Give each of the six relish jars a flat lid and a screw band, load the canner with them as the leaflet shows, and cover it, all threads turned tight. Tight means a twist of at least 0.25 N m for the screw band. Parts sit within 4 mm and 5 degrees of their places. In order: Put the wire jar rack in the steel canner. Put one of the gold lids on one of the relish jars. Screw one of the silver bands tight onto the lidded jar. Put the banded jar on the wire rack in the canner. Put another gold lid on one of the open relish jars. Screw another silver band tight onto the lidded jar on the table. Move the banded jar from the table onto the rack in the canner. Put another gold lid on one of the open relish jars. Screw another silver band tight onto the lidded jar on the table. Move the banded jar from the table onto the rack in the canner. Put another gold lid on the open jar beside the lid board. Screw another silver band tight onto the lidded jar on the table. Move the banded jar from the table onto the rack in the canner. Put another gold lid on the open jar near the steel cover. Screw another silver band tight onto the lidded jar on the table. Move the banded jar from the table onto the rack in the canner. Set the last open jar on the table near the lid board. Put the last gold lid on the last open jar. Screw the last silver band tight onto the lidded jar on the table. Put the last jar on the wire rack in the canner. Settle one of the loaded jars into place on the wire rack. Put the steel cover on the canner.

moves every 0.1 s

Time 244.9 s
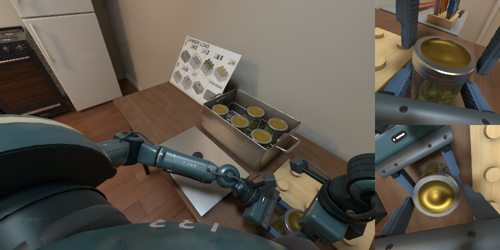C543 R569612280500600500574500568080e625559229 L571622277577527442440500420068e457596324 E533543

R500500500500484501500
R500500500
R500500500500500500494
hold
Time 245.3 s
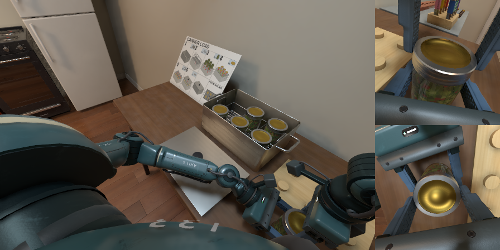C543 R569612280500600499567501574071e625559229 L571622277577527442440499420068e457596324 E533543

R501500500501500500494
hold
hold
R501500501500502499500
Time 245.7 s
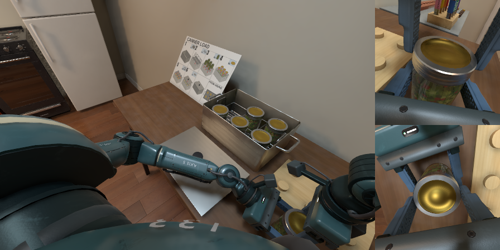C543 R569612279499600500567501574071e625559229 L571622277577527442440499420068e457596324 E533543

R500500501500512499500
R500500500500525499500e500499501
R500500500500539499500
R500500500499550499500
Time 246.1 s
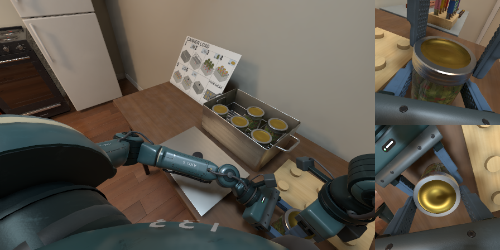C543 R569612279499600500592501539071e625559229 L571622277577527442440499420068e457596324 E533543

R500500500499556499500
R500500501499557499500
R501500501499557499500
R501500501499557499500
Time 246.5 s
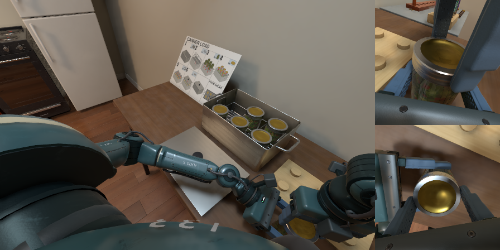C543 R568612279499600500591501459071e625562229 L571622277577527442440499420068e457596324 E533543

R501500501499557498500
R501500501499557498500
R502500501499557498500e499504501
R502500501499555499500
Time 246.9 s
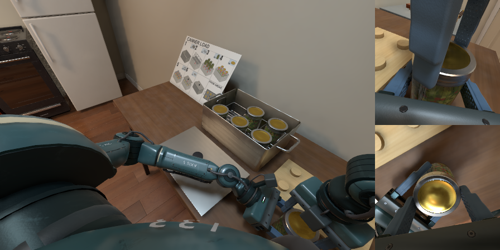C543 R568612280499600501531501405071e624565229 L571622277577526442440499420068e457596324 E533543

R502500500498546499500
R502500500498534499500
R502500500499519499500
hold
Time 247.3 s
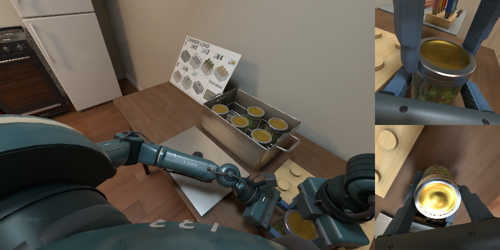C543 R568612280500600500493500400070e623567229 L571622276576527441439499421068e457596324 E533543

hold
R500500500500502500515 L500500501500498500519
hold
L500501501
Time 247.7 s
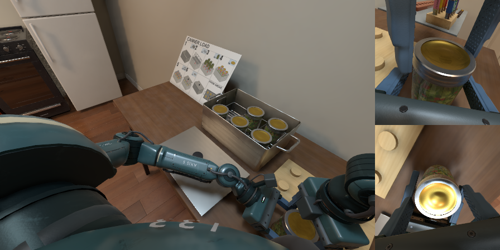C543 R568612280500600500491500400084e623567228 L571622277576527441439499421086e457596324 E533543

R500500500
R500499500 L500500501
R500493500 L496496504
R500484500 L490490508
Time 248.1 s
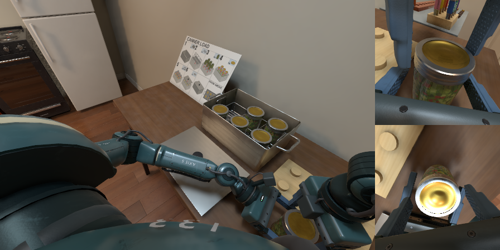C543 R568610280500600500491500400085e623566229 L570621278577527442440499420087e456595324 E533543

R503470498500497500500 L480480515
R510461492500492500500e508473495 L473472521
R527471481500479500500e514474470 L471466523
R542488470500467500500e516483444 L474465520
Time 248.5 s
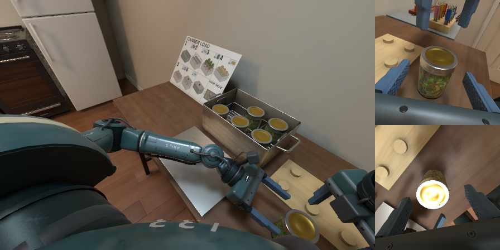C543 R577598274500600500513500401085e627558224 L559608286577527442440499420087e445588329 E533543

R550499464500461500500 L481473514
R551501463500460500503 L489483508
R551501464501459500500 L495492504
R551502464501459500500
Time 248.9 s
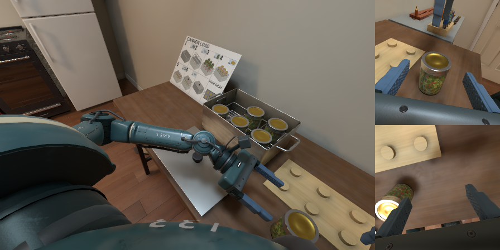C543 R599598259499600500566501425088e630552194 L554602290577527442440499420087e438582331 E533543

R552502465501459499500 L500500500
R551501465500460499500
R548501467500462499500
R542501471501466500500
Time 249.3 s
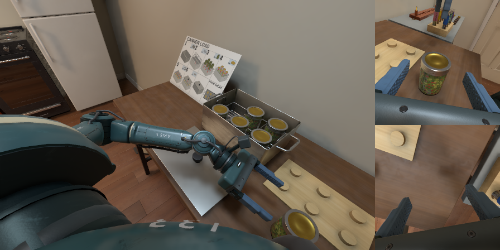C543 R620599244500600500596500472088e623546171 L554602290577527442440499420087e438582331 E533543

R531501479501475500500
R519500487500484499500
R509500494
hold
